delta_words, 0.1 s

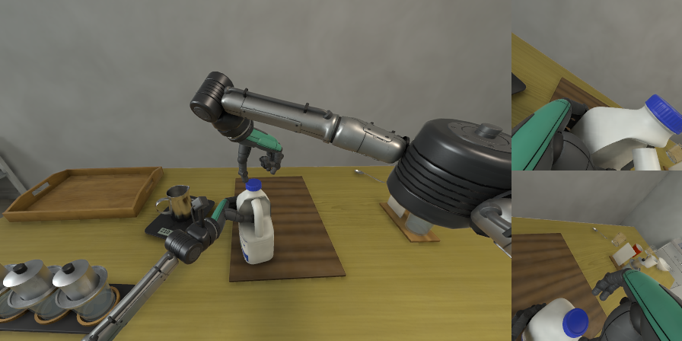R 7 265 414, 0 100 1, 82 -1 57, 62, tips 15 9 124, 24 85 125, 6 85 125, -10 40 67, -22 39 60. L -8 408 438, 92 25 30, 32 -5 -94, 62, tips 18 -5 125, 20 -82 125, 3 -82 126, -13 -83 122, -27 -85 109. Base. Head 0 24. Camera 703, 0 53 85, 100 0 0

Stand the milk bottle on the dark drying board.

R right 0 open 1t500500500i500500500m500499500r500500499l500500500 L down 1 near 1 tipaway 1 close 15t500462494i500521497m500512497r500504500l500500500 B500500500
